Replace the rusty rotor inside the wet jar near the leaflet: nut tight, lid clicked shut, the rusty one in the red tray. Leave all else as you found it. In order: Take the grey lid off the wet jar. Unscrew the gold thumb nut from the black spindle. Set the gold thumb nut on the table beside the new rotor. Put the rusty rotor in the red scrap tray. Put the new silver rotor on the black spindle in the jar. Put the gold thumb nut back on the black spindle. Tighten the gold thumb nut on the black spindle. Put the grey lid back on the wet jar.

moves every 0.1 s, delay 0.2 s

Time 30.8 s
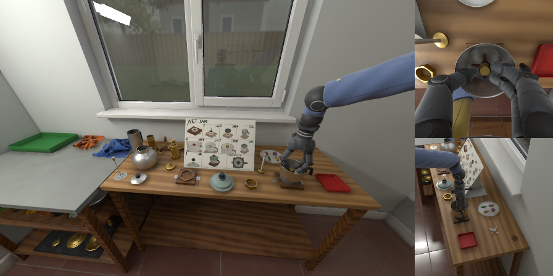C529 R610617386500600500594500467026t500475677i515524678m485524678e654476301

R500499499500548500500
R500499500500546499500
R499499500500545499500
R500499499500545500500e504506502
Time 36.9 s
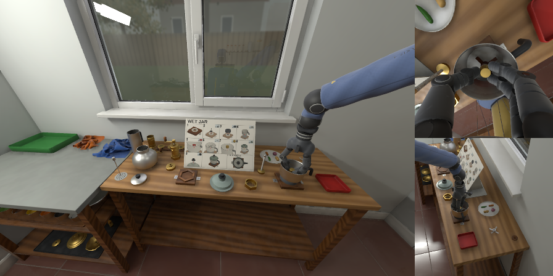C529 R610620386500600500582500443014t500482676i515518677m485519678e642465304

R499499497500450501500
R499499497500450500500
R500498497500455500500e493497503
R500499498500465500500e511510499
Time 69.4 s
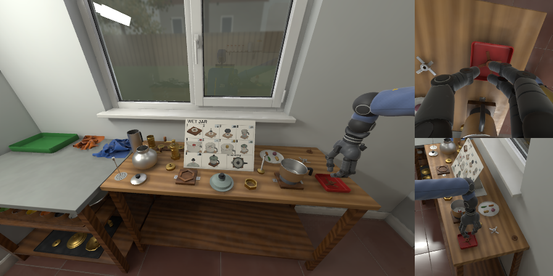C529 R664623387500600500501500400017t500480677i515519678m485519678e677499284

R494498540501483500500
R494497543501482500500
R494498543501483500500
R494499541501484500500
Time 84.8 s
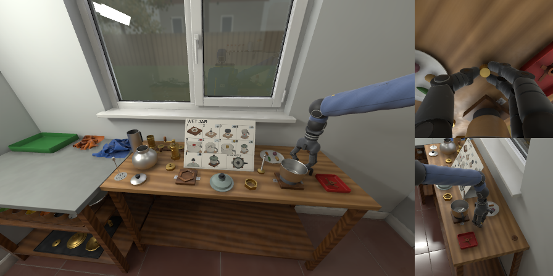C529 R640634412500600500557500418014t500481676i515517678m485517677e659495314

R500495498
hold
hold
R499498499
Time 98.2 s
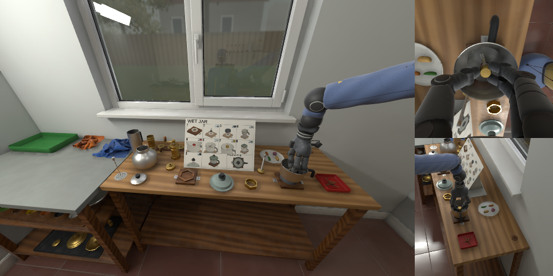C529 R611619386500600500468500405015t500481676i515518678m485519677e662486301

R500498498500547499500
R500498497500548499500
R499499497500548500500
R499499498500548500500e510516500
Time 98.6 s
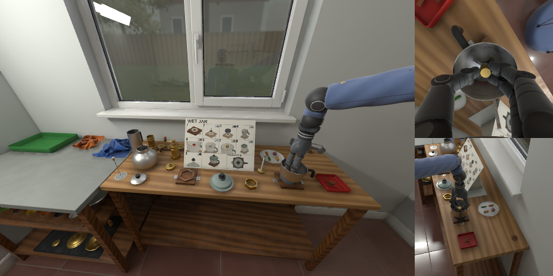C529 R611619386500600500414500449015t500481676i515518678m485519677e665490300

R499498498500548500500
R499498498500547499500
R498499497500547499500
R498498497500548500500
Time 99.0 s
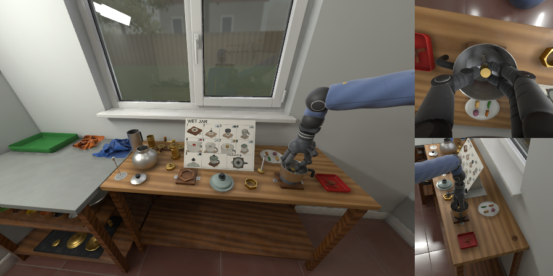C529 R611619385500600500402500519015t500481676i515518678m485519677e668495300

R498498498500547500500
R498499498500548499500
R498499498500548499500e506512502
R498498499501548500500
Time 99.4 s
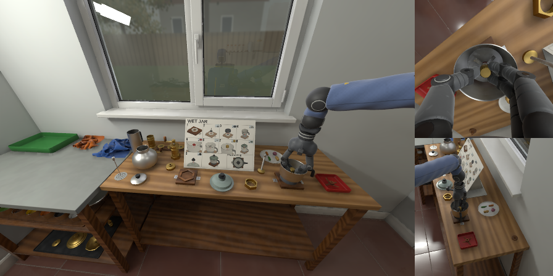C529 R611619385500600500438500579015t500481676i515518678m485519677e670498300

R498498499501547500500
R498499499500537500500e498499502
R498499499500524500500e493489502
R498498499500512500500
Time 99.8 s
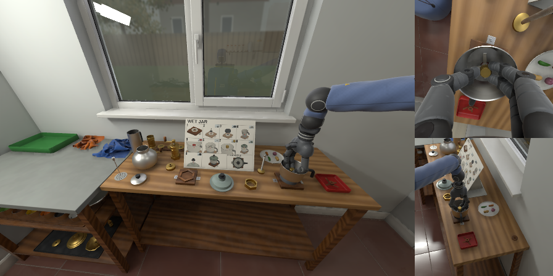C529 R610620385500600500503500600015t500481676i515518678m485519677e671501300

R499498499500504500500t500508497i500492497m500494498
hold
Ri500493497
Ri500493498
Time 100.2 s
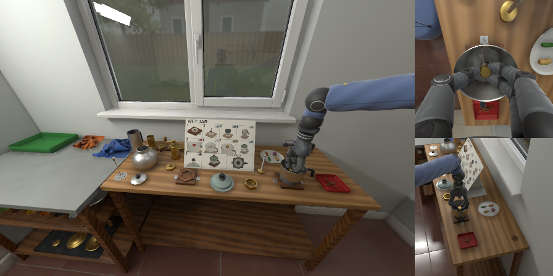C529 R610620385500600500520500598015t500481676i515518678m485519677e670498300

hold
Rt500507498i500494499m500495499
R499498499500499500500t500502499i500498499m500498499
R499498499500498500500t500499500i500501500m500501500
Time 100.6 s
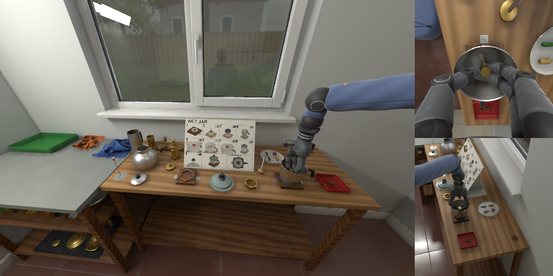C529 R610620385500600500519500598015t500481676i515519678m485519677e670498300

R499498499500496500500t500498500i500502500m500502500
R500497500500494500500t500497500i500503500m500503500
R500495500500489500500m500503500
R499494499500482500500
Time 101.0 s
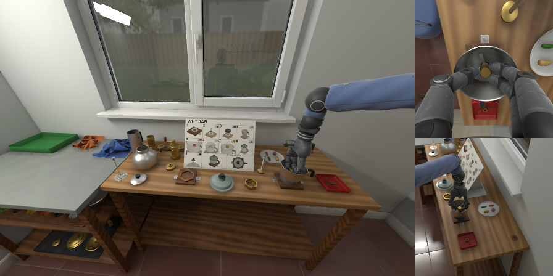C529 R610619385500600500515500599020t500478676i515520678m485521678e670498300

R499495499500470500500t500499500i500502500m500501500e492486499
R500497499500459500500t500498500e490483500
R500497499500454500500i500502500m500501500
R500498499500452500500
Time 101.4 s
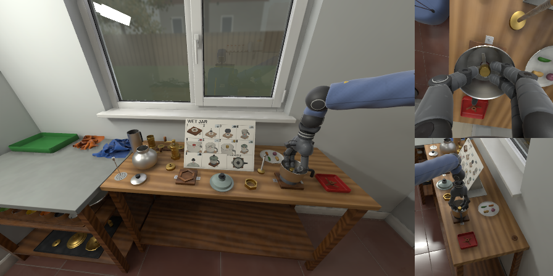C529 R610618385500600500479500598024t500476676i515523678m485523678e666492300

R501499499500452500500
R500499500500452500500
R499498500500453500500
R499498500500452500500
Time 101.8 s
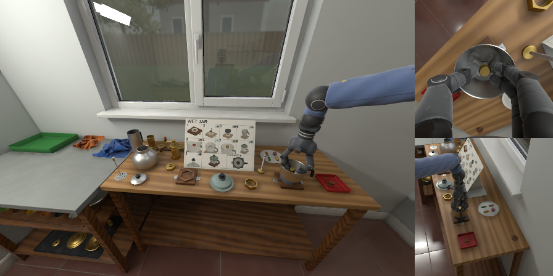C529 R611618385500600500420500560026t500475676i515524678m485524678e663487300

R499498500500452501500
R500498500500452501500
R500498500501453500500
R499498500501452500500
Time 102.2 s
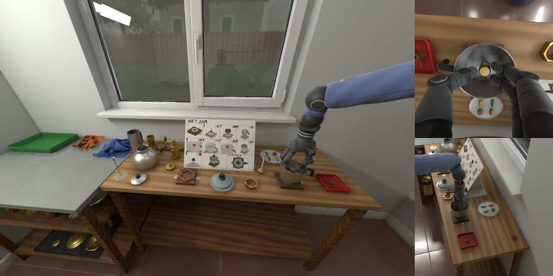C529 R611618386500600499400500492026t500475676i515524678m485524678e660483300

R498498499500452500500
R498498500500451500500
R499498499500452500500
R498498499500453500500
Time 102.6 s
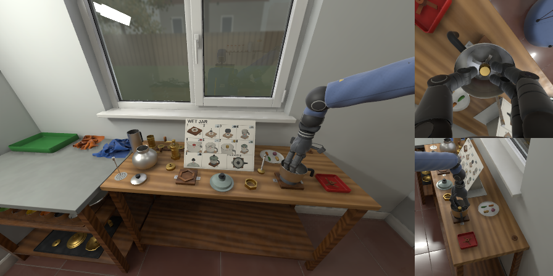C529 R611618386500600500431500427026t500475676i515524678m485524678e655477301

R498498499500451500500
R498498499500451500500
R498498499500450500500
R499499499500450501500
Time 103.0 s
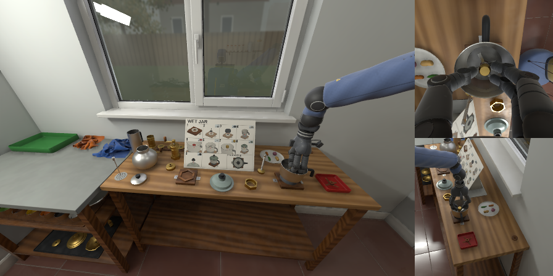C529 R610618386500600500498500400026t500475676i515524678m485524678e650471301

R499498499500450501500
R499498498500450501500
R498498498500450500500
R499498498501451500500
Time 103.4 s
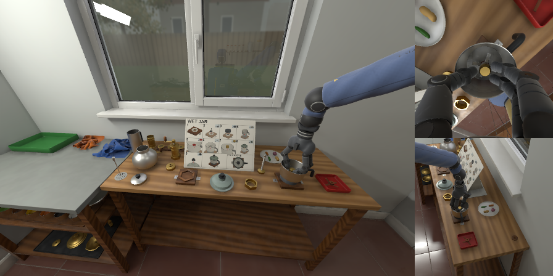C529 R610618386500600500567500426027t500475676i515524678m485524678e644466302

R499498498501450500500e484489503
R499498498500450500500
R499498498500450500500
R499499498500455501500e504503501
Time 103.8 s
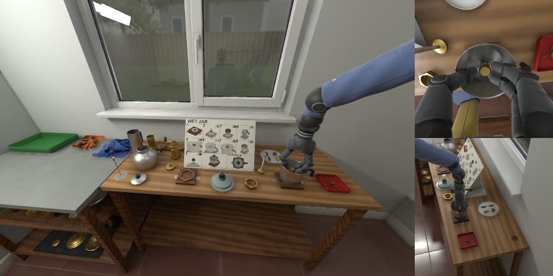C529 R610618386500600500598500482027t500475676i515524678m485524678e639461302

R500499498500462501500e524518498
R501499498500476500500e523519499
hold
hold
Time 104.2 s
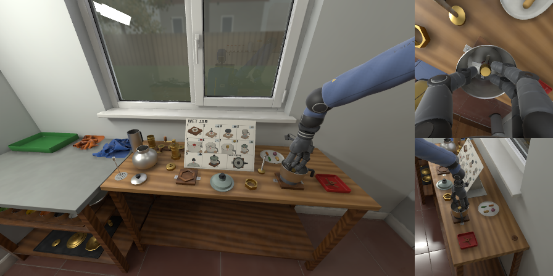C529 R610618385500600500586500551027t500475676i515524678m485524678e642463302

R497498499500500500500
hold
Rt500504500i500495500m500496500
R500501499500501500500e509510503
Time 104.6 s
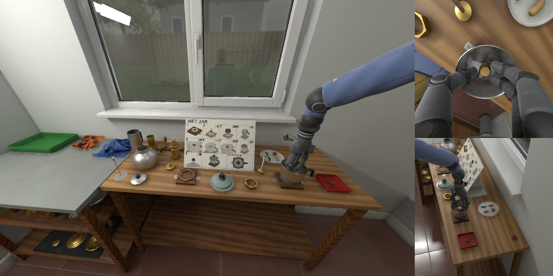C529 R610618385500600500584500554027t500475676i515524678m485524678e642463302

R499503499500503500500t500504500e514515504
R498502499500505500500t500504500i500495500m500496500e514516503
R498500499500508500500t500499500i500499500m500501500e512514502
R499499499500512499500t500504499i500497499m500498500
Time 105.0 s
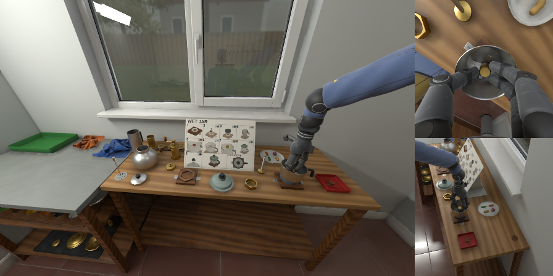C529 R610619385500600500586500552019t500479676i515520678m485521678e646467302

R499499499500520499500t500509496i500493497m500493497
R498499500500534500500t500514494i500490496m500489496
R499499500500546500500t500513495m500489496
R500499500500550500500i500490497m500489497
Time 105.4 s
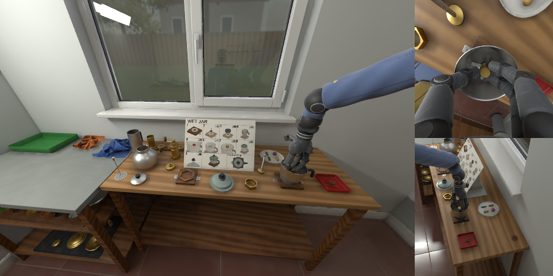C529 R610619385500600500596500529016t500480676i515518678m485520678e649471302

R499499500501550500500
R499499500500549499500
R499499500500550500500
R500499500500551500500
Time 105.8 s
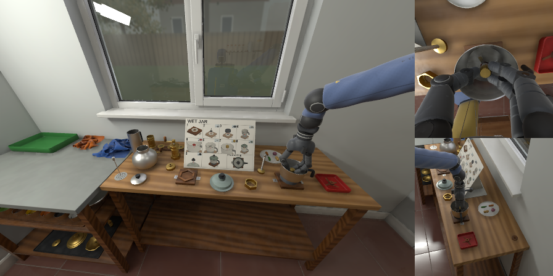C529 R609619386500600500590500457015t500481676i515518678m485519678e654476302

R501499500500550500500
R501499500500547499500
R500499499500545499500
R500499499501545500500e506508500
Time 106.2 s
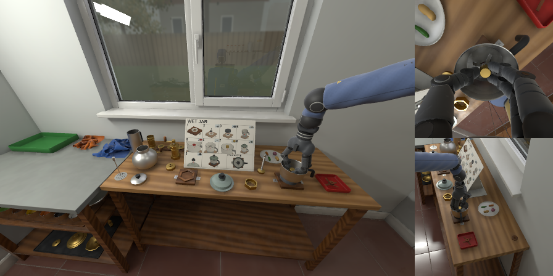C529 R610619386500600500544500410015t500481676i515518678m485519678e658481302

R500499499501546500500
R500499498500547499500
R500499498500548500500
R500499498500547500500
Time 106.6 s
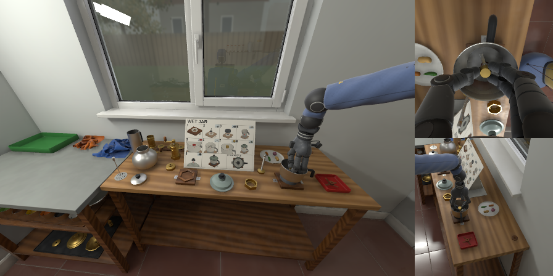C529 R611620386500600500468500405015t500481676i515518678m485519678e661485301

R500499498500547500500
R500499498500548499500
R499499498500548499500
R499499498500548499500
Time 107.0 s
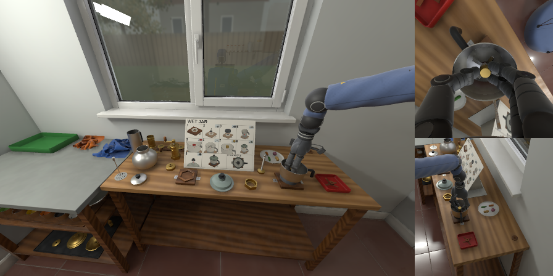C529 R611620386500600500414500449015t500481676i515518678m485519678e665490301

R499499497500547500500
R499499497500547500500e510516499
R499499498500548500500
R498499498500548499500
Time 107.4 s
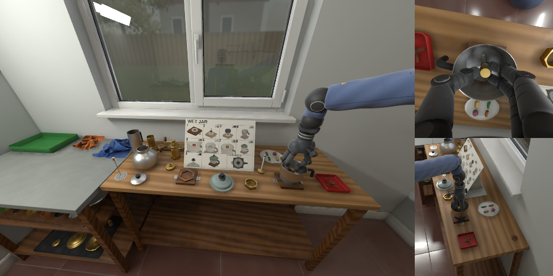C529 R611620385500600500402500519015t500481676i515518678m485519678e668495300

R498499498500547499500
R498499498500548499500
R498499498500548500500
R498499498501548500500
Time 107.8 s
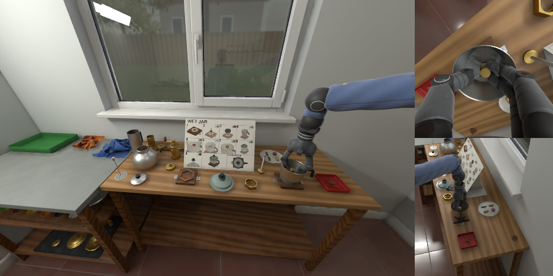C529 R611620385500600500438500579015t500481676i515518678m485519678e670498301

R498499498500546500500
R498499499500536500500
R498499499500525500500e498499502
R498499499500513500500
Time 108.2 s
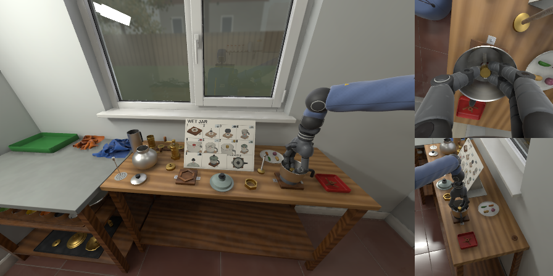C529 R610620385500600500503500600015t500481676i515518678m485519678e671501301

hold
hold
R500498499500498500500t500510496i500492497m500492497
R500498499500497500500t500504499i500497499m500497499
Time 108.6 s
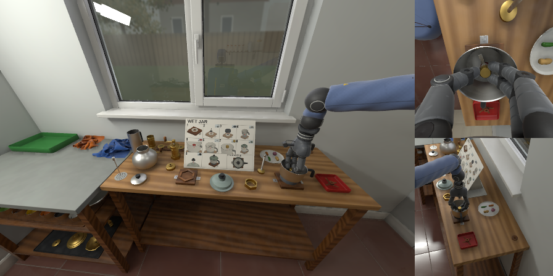C529 R610620385500600500520500598015t500481676i515518678m485519678e670500301

R499498499500496500500t500499500i500501500m500501500
R499497499500493500500t500498500i500502500m500502500
R500495499500488500500t500497500i500503500m500503500
R500493499500482500500t500497500i500503500m500503500
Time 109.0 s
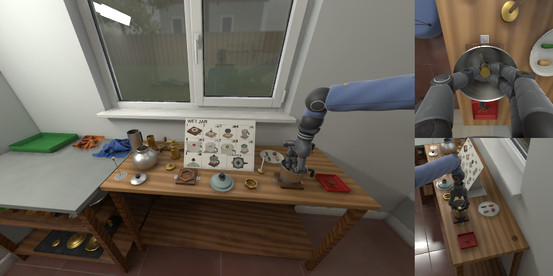C529 R610619385500600500515500599018t500479676i515519678m485520678e670499300

R500494499500470500500e493488500
R500497499500458500500i500503500
R500497500500453500500t500499500
R500498500500452500500t500499500
